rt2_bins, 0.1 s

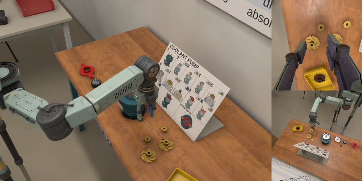R 725 -247 947, 0 0 -100, 99 13 0, 40. Base. Camera 389 -959 1809, 28 68 -68, 92 -38 0

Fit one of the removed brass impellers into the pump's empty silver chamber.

0 127 114 115 128 128 128 171 128 128 128
